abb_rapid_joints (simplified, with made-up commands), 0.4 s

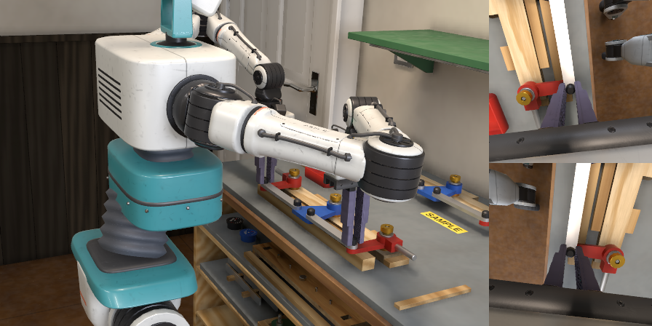R joints 80 60 -83 127 85 -92 -24, 357 -237 75, 1 -1 -100, 100 0 1, 17. L joints 113 37 -119 124 97 -68 -9, 354 142 76, 1 0 -100, -100 -1 -1, 17. Torso joints 378. Base. Camera -373 -1205 623, 42 85 -32, 90 -43 3
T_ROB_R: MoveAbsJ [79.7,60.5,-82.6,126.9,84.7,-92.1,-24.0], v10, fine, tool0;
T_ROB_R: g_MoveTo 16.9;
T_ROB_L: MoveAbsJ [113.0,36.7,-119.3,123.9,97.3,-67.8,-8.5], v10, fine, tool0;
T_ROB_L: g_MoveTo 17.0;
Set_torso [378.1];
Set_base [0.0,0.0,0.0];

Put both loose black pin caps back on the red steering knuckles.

T_ROB_R: MoveAbsJ [79.5,60.4,-82.7,126.6,84.9,-92.0,-24.2], v20, fine, tool0;
T_ROB_R: g_MoveTo 0.0;
T_ROB_L: MoveAbsJ [112.6,36.7,-119.4,123.7,97.5,-67.8,-8.9], v20, fine, tool0;
T_ROB_L: g_MoveTo 0.0;
Set_torso [375.2];
Set_base [0.1,0.0,0.0];
